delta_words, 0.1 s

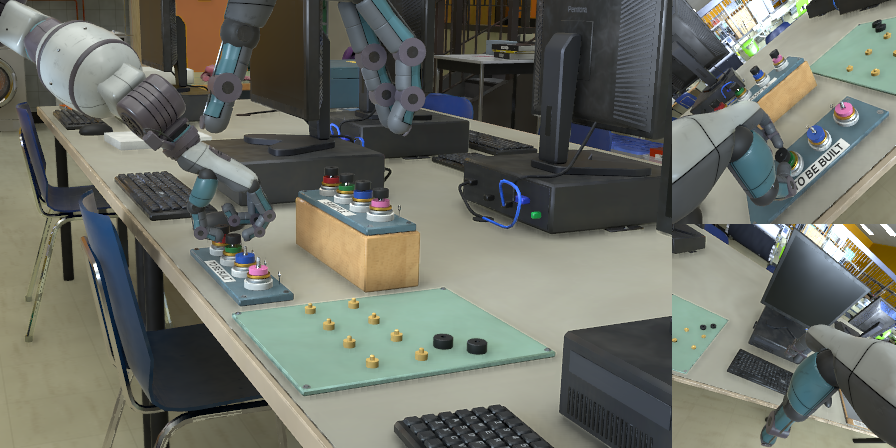R -22 86 750, 0 100 0, 98 0 20, 119, tips 21 -14 152, 30 130 154, 6 130 155. L -166 388 1502, 3 100 1, -99 4 -16, 14, tips 24 -34 133, 26 -83 135, 9 -54 93. Base. Camera 428, 0 23 97, 100 -1 0

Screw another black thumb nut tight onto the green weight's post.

L right 0 close 4t500496500i501503500m500500500 B500500500
